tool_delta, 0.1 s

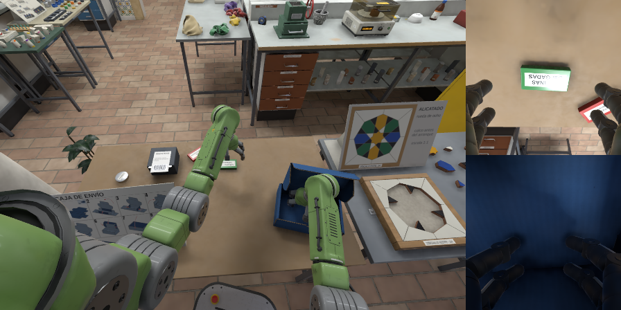R 284 783 361, 7 97 25, -95 -1 30, 51, tips 19 -34 147, 18 33 147, -18 33 147, -18 -32 147. L -27 691 544, -1 98 18, -100 0 -4, 118, tips 18 67 147, 18 -67 147, -18 -68 146, -18 68 146. Base. Camera 806, 0 79 62, 100 0 0

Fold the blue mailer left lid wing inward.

R502501505500500500504t500501500i500506501m500500500r500500500 L500500500500500500501i500500500m500500500r500500500 B505507497
